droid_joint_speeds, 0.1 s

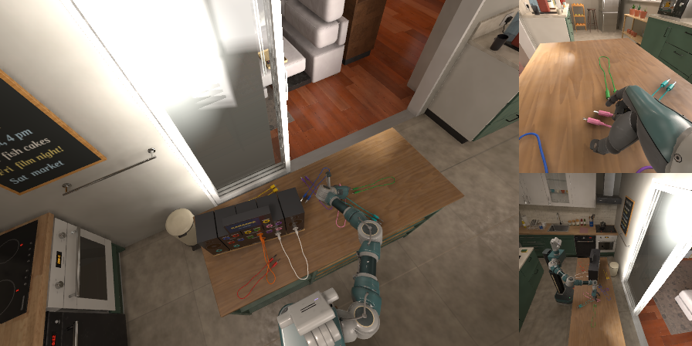R joints 79 31 -100 56 -139 82 -24, 727 -348 889, 54 -17 -83, -29 -96 0, 48, tips 15 3 124, 15 90 125, 7 44 74, -10 40 66, -21 39 59. Torso joints 709. Base. Camera 95 43 2213, 54 5 -84, -13 -98 -14

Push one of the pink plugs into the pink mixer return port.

[-0.04, -0.03, -0.02, 0.22, -0.03, 0.13, 0.19, 0.50, 0.000, 0.000, 0.000, 0.000, 0.000, 0.000, 0.000, 0.000, 0.000, 0.000, 0.000, 0.000, 0.000, 0.000, 0.000, 0.000, 0.000, 0.000, 0.00]
